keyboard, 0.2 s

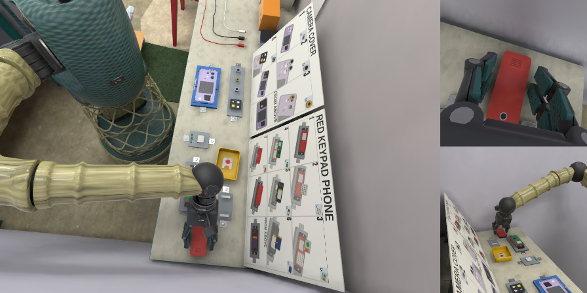R -5 707 -19, -6 80 -60, -100 0 9, 60. Camera 738, 7 93 37, 100 -8 0

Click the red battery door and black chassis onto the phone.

> e1 x40
